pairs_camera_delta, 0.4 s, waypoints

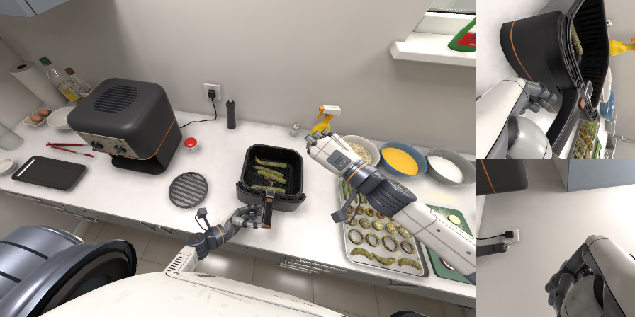R 211 -42 518, 0 -41 91, -83 -51 -23, 0, tips 21 44 80, 17 47 124, 6 43 74, -10 40 66, -22 38 60. L 74 200 619, 99 -12 -8, -4 27 -96, 88, tips 15 5 124, 21 -99 125, 4 -99 125, -12 -99 122, -28 -99 105. Camera 1648, 0 -55 -84

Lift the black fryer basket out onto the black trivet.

R: position x=-17 y=+57 z=+18 rotation rx=-20.0 ry=-10.9 rz=+11.1 thumb thumb_x=+1 thumb_y=+0 thumb_z=+0 index index_x=+0 index_y=+2 index_z=+0 middle middle_x=+0 middle_y=+0 middle_z=+0 ring ring_x=+0 ring_y=+0 ring_z=+0 little little_x=+0 little_y=+0 little_z=+0 | L: grip=-1 thumb thumb_x=+0 thumb_y=+0 thumb_z=+0 index index_x=+0 index_y=+0 index_z=+1 middle middle_x=+0 middle_y=+0 middle_z=+0 ring ring_x=+0 ring_y=-1 ring_z=+0 little little_x=+0 little_y=-1 little_z=-1
